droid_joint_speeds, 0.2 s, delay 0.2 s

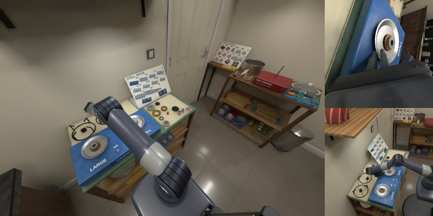R joints -12 72 43 -29 107 57, 562 2 90, -51 -58 -64, -44 -46 77, 11. Torso joints 521. Base. Camera 2 101 729, 54 -46 -71, -64 -76 0

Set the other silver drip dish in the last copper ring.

[-0.03, 0.06, -0.21, 0.00, 0.15, -0.05, 0.92, 0.000, 0.000, 0.000, 0.00]
